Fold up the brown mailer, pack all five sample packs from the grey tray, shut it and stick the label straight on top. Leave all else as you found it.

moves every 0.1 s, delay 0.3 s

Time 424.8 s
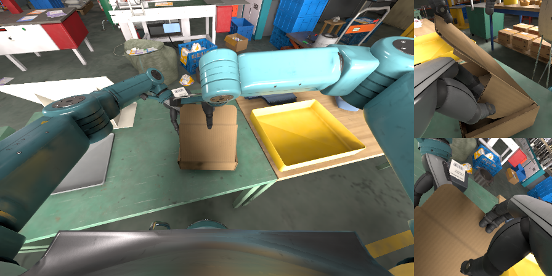C554 R496582332501600499502501600062t515508624i521585625m504585625e569533306 L469611337500582442400503506000t515461624i521448625m504447624e424557304 E500554

hold
Lt500495498i499504498m500501500
Lt499500500i500501500m500500501
Lt500501500i500499500m500499500
Lt500501500i500498500m500498500
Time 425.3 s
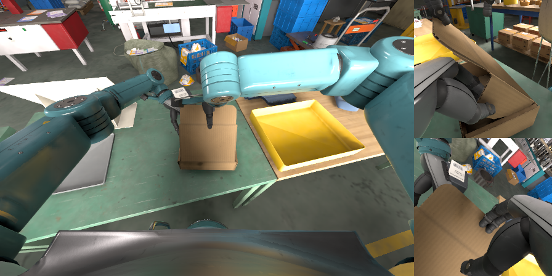C554 R497583332500600500502500600062t515508624i521585625m504585626e570532306 L469611337500582442400503506000t515461624i521448625m504447624e424558304 E500554

Lt500501500i500497500m500497500
Lt500502500i500497500m500496500
Lt500502500m500498500
Rm501501499
Li500497500m500499500
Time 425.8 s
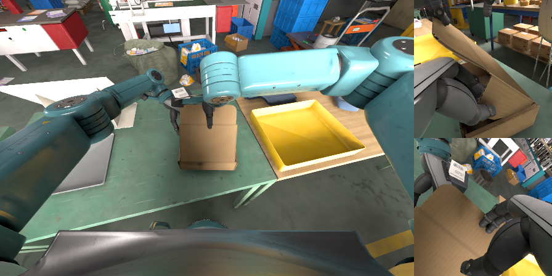C554 R497583332500600500502500600062t515508624i521585625m504585626e570532306 L469611337500582442400503506003t515464624i521446625m504446624e424558304 E500554

Lm500498501
hold
Lm500498501
L500500505502500500500
Rm500500501 L500499513506500500500
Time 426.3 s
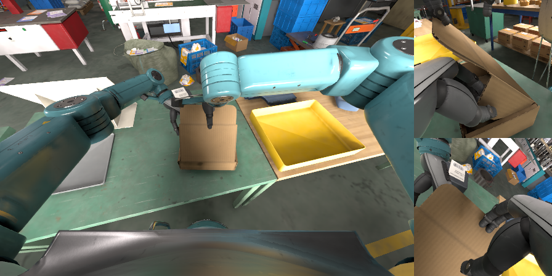C554 R497583332500600500502500600062t515508624i521585625m504586625e570532306 L469611337500582443400504506009t515466624i521442625m504442625e424558304 E500554

L501499519508500500500
L501500522509500500500e533493504
L498500519509500500500e522493503
L492499510508501500500e481495500
L487498504508500500500e455497498
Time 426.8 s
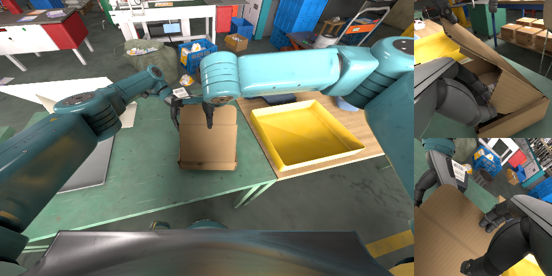C554 R497583332500600500502500600062t515508624i521585625m504586626e570532306 L469611343500586450400503506010t515466624i521441625m504441625e430556305 E500554

Rm499501500 L485498501508500500500e456499495
L486497501508500500500
R501501501 L484497502508499499500
R500502503 L477497501510498498500
R499503503 L478499500507496495500
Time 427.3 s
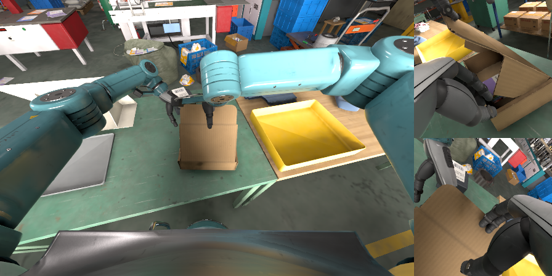C554 R497583332500600500502500600062t515508624i521585625m504585626e570532306 L464610348499593464400502507010t515466624i521441625m504441625e422553305 E500554

L488501501499492492500
L497503502493490489500
R501501501 L500505502490489488500
L500505501490489489500
Rm501500499 L501504501491489489500
